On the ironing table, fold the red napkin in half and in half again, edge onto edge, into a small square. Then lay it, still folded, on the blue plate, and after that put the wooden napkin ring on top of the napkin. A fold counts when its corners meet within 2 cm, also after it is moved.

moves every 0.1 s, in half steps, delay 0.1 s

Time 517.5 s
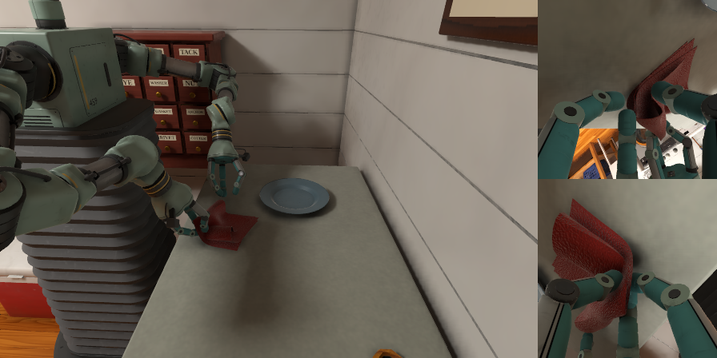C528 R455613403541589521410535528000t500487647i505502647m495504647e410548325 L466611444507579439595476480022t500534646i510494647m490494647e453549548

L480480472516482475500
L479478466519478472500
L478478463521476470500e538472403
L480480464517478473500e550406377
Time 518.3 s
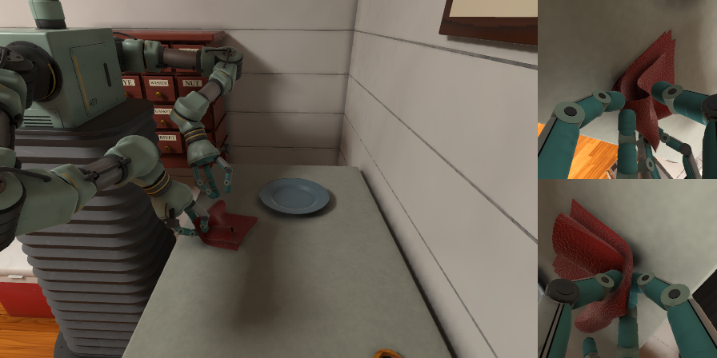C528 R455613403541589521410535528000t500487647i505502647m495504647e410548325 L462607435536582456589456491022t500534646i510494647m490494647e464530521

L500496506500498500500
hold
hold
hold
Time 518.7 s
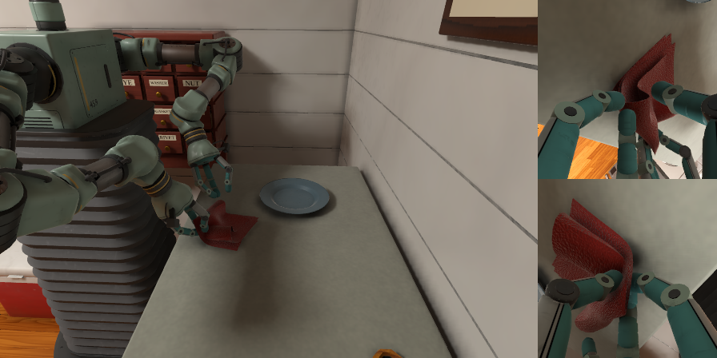C528 R455613403541589521410535528000t500487647i505502647m495504647e410548325 L462607436537583457589456492022t500534646i510494647m490494647e464525519

hold
hold
hold
L499498502502500499500e501488489
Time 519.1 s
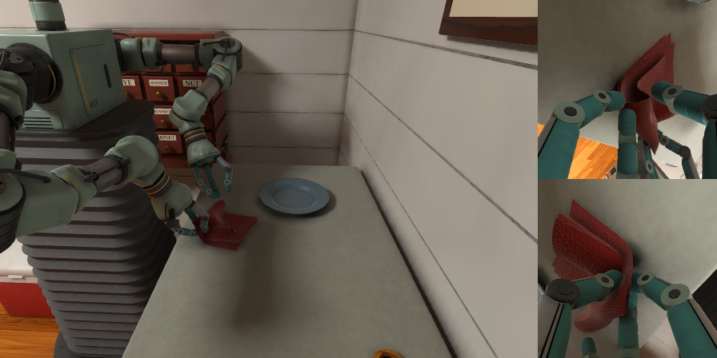C528 R455613403541589521410535528000t500487647i505502647m495504647e410548325 L462607436537583457589456492022t500534646i510494647m490494647e464525519

L491498490510498497500e502476454
R498498501 L483496474517496493500
L475500459523492492500
L471504454524492489500
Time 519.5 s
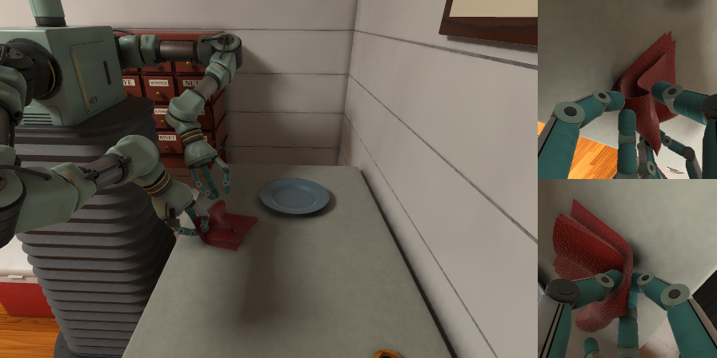C528 R455613403541589521410535528000t500487647i505502647m495504647e409547325 L461607434539584462589455490022t500534646i510494647m490494647e464522513

L474506455520492490500
L477506461516494490500
L485504475
hold
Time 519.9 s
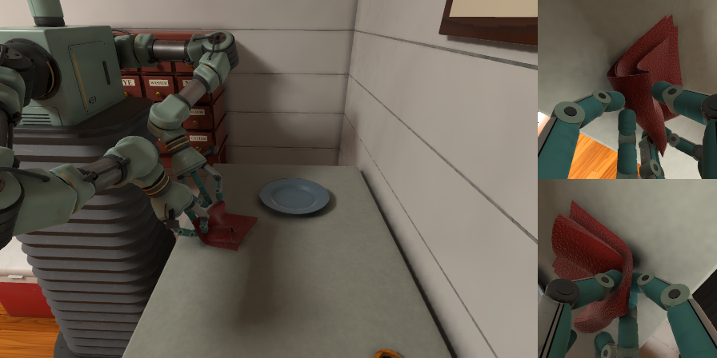C528 R455614403541589521410535528000t500487647i505502647m495504647e409547325 L457608426545586474587451489022t500534646i510494647m490494647e462520494

hold
hold
hold
hold
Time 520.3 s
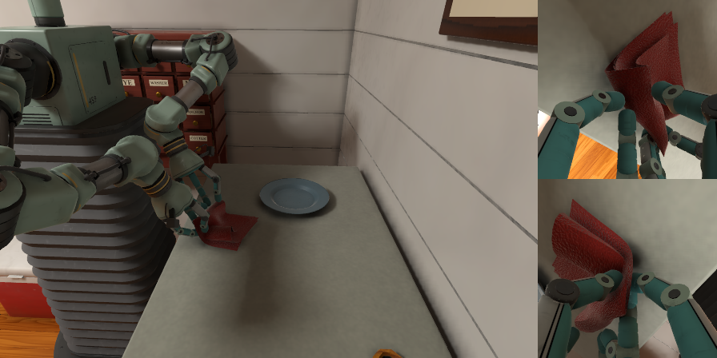C528 R455613403541589521410535528000t500487647i505502647m495504647e410547325 L457608426546585475586450489022t500534646i510494647m490494647e461520490

L498508501
L499520502
L499530502e498522492
L499532502e500522494
L498530501e499524496
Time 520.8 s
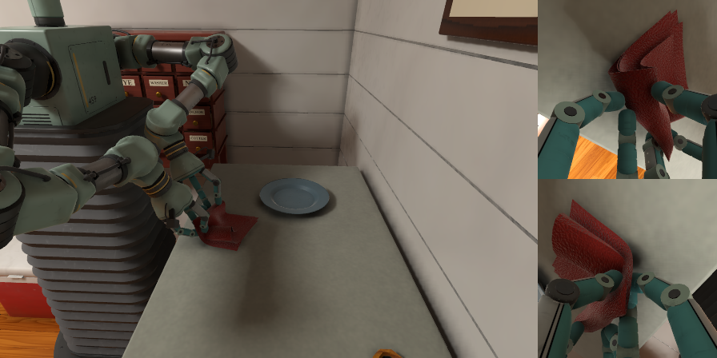C528 R455614403541589521410535528000t500487647i505502647m495504647e409547325 L457611425546585475586451489022t500534646i510494647m490494647e461523490

L498528501
L498518501
hold
hold
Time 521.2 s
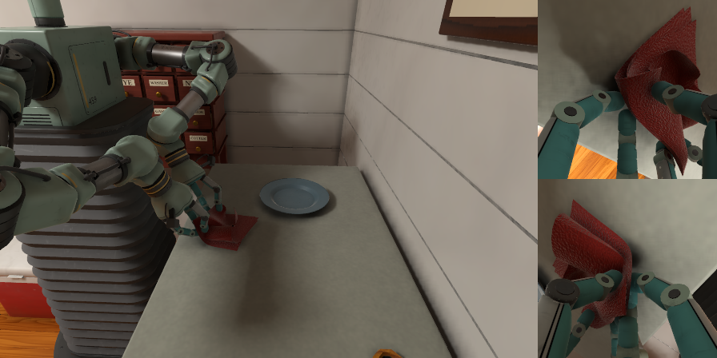C528 R455613403541589521410535528000t500487647i505502647m495504647e410547325 L457616425546585475586450489022t500534646i510494647m490494647e461526489

hold
hold
hold
hold
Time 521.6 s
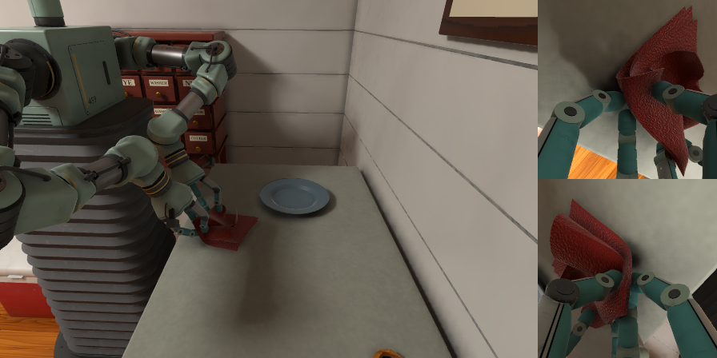C528 R455614403541589521410535528000t500487647i505502647m495504647e410547325 L457616425546585475586450489023t500534646i510494647m490494647e461527488

hold
hold
hold
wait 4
L497490503504500499500
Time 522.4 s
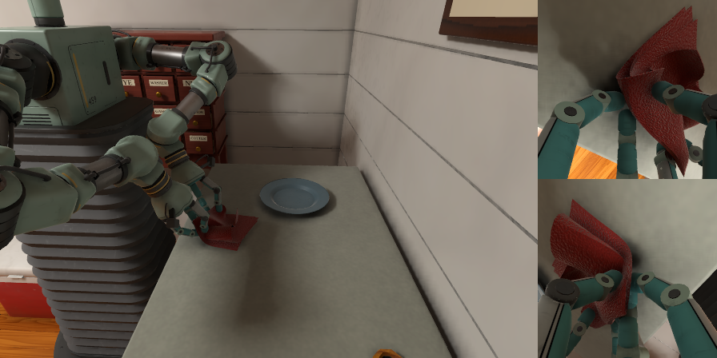C528 R455614403541589521410535528000t500487647i505502647m495504647e410547325 L457616425546585475586450489023t500534646i510494647m490494647e461527488

L497476503506498498500
L495466503508498498500
L496462501507498496500
L494472502
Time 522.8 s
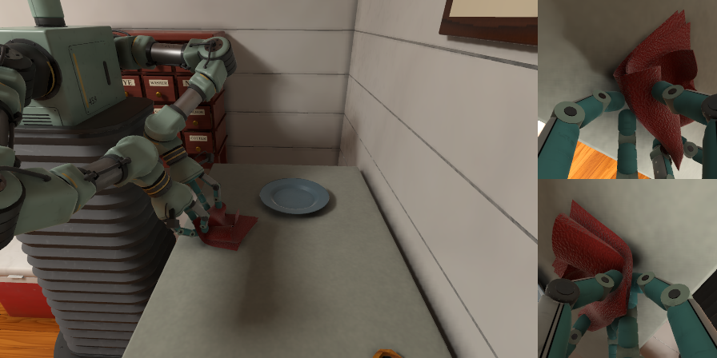C528 R455614403541589521410535528000t500487647i505502647m495504647e410547325 L456613425547585478585449488022t500534646i510494647m490494647e461524487

hold
hold
L499496502
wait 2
Lt500523500
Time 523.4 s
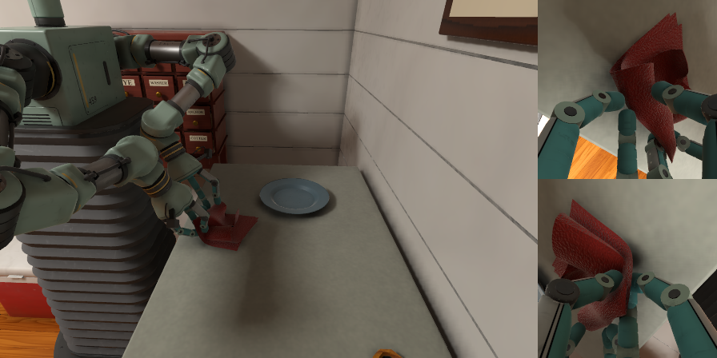C528 R455613403541589521410535528000t500487647i505502647m495504647e410547325 L456611425548585479585449487022t500534646i510494647m490494647e460521485

Lt500522501
Lt500517501
Lt500508501
Lt500506502
